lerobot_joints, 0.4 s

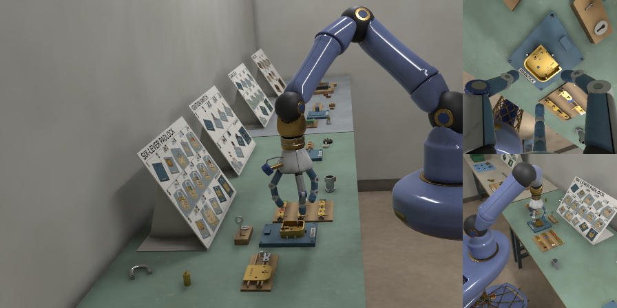R joints -128 -42 -117 114 -47 55 130, 473 -29 89, -1 0 -100, -8 -100 0, 77, tips 0 -46 146, 40 24 146, -41 23 146. Torso joints 560. Base. Camera 857 1297 617, -16 -95 -27, -98 20 -10
{"j1.pos": -128.1, "j2.pos": -42.4, "j3.pos": -117.0, "j4.pos": 113.9, "j5.pos": -47.3, "j6.pos": 55.1, "j7.pos": 130.2, "grip.pos": 54, "thumb_x.pos": 0.0, "thumb_y.pos": -46.4, "thumb_z.pos": 146.3, "index_x.pos": 40.3, "index_y.pos": 23.8, "index_z.pos": 146.3, "middle_x.pos": -40.7, "middle_y.pos": 23.2, "middle_z.pos": 146.1, "t1.pos": 559.8, "forward.pos": 0.0, "left.pos": 0.0, "turn_left.pos": 0.0}

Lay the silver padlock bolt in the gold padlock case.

{"j1.pos": -128.2, "j2.pos": -42.4, "j3.pos": -117.1, "j4.pos": 113.8, "j5.pos": -47.3, "j6.pos": 55.2, "j7.pos": 130.3, "grip.pos": 54, "thumb_x.pos": 0.0, "thumb_y.pos": -46.6, "thumb_z.pos": 146.3, "index_x.pos": 41.1, "index_y.pos": 24.2, "index_z.pos": 146.4, "middle_x.pos": -40.8, "middle_y.pos": 23.2, "middle_z.pos": 146.1, "t1.pos": 559.8, "forward.pos": 13.4, "left.pos": 22.2, "turn_left.pos": 0.1}
